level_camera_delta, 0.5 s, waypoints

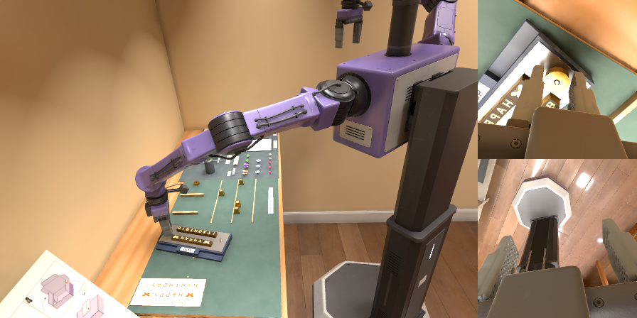R 414 231 1244, 0 100 0, 83 0 55, 94. L -322 674 739, 0 100 0, -24 0 97, 30. Base. Camera 729, -6 50 86, 99 11 0

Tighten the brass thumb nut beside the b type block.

R500499500 L501497500500424500500 B500500500
